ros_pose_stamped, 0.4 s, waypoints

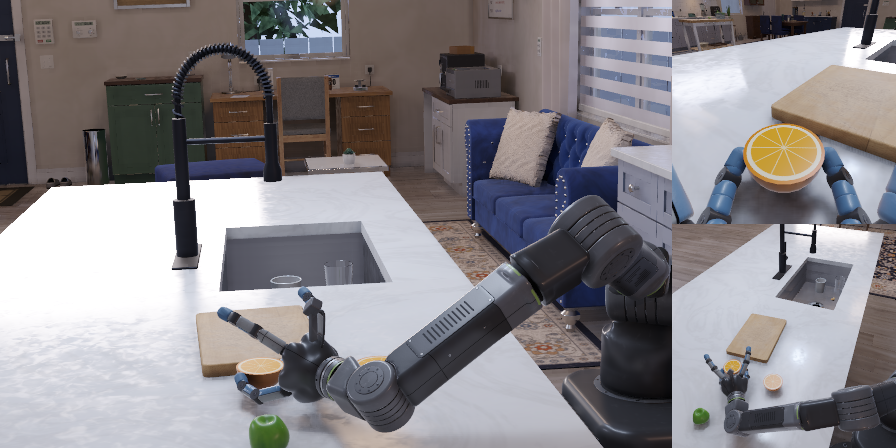R 654 119 72, 61 -79 3, -55 -45 -70, 147, tips 0 -110 131, 104 0 134, 3 53 147, -53 -3 147. Camera 648 1621 576, -7 -98 -21, -100 8 -4
pose: {position: {x: 0.6535, y: 0.1191, z: 0.0723}, orientation: {x: 0.460, y: -0.522, z: 0.717, w: 0.048}}
gripper: {position: 0.1468}
thumb: {thumb_x: 0.0000, thumb_y: -0.1095, thumb_z: 0.1312}
index: {index_x: 0.1044, index_y: 0.0000, index_z: 0.1343}
middle: {middle_x: 0.0028, middle_y: 0.0533, middle_z: 0.1469}
ring: {ring_x: -0.0532, ring_y: -0.0028, ring_z: 0.1469}

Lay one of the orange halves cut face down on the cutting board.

pose: {position: {x: 0.6536, y: 0.0996, z: 0.1042}, orientation: {x: 0.437, y: -0.606, z: 0.664, w: 0.027}}
gripper: {position: 0.1317}
thumb: {thumb_x: 0.0000, thumb_y: -0.1096, thumb_z: 0.1312}
index: {index_x: 0.1056, index_y: 0.0000, index_z: 0.1334}
middle: {middle_x: -0.0063, middle_y: 0.0391, middle_z: 0.1450}
ring: {ring_x: -0.0391, ring_y: 0.0063, ring_z: 0.1450}
